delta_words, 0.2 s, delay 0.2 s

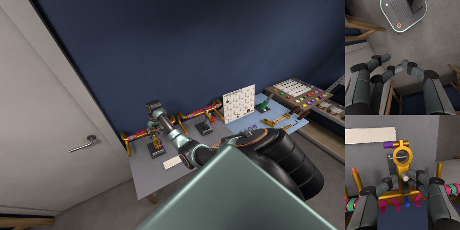R -120 671 435, -7 99 -14, -91 -12 -39, 20, tips 0 -19 146, 12 17 147, -12 19 146. L -298 750 -132, 3 100 0, 4 0 -100, 8, tips 0 6 144, 12 -33 146, -12 -5 145. Base. Head -38 47. Camera 1693, 0 73 68, 100 0 0

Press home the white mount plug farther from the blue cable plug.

R left 6 up 21 away 1 tipaway 6 tipright 3 close 1t500500500i500500500m500499500 L right 0 tipaway 0 close 1t500499500i500500500m500501500 B500500500
